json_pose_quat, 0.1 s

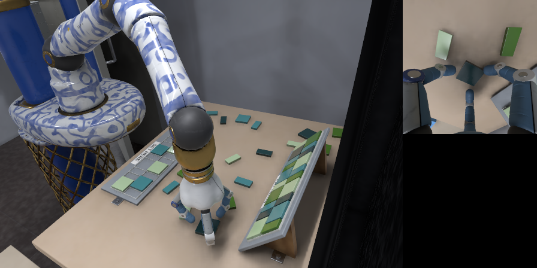R 610 -151 16, 0 0 -100, 99 17 0, 57, tips 0 -36 138, 31 18 138, -32 18 137. Base. Camera 865 -470 523, -50 67 -55, 84 53 -12
{"arm": {"position": [0.610, -0.151, 0.016], "rotation": [0.002, -0.644, -0.765, -0.001], "gripper": 0.057, "thumb": [0.000, -0.036, 0.138], "index": [0.031, 0.018, 0.138], "middle": [-0.032, 0.018, 0.137]}, "base": [0.000, 0.000, 0.000]}

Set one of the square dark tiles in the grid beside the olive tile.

{"arm": {"position": [0.610, -0.151, 0.007], "thumb": [0.000, -0.037, 0.138]}}
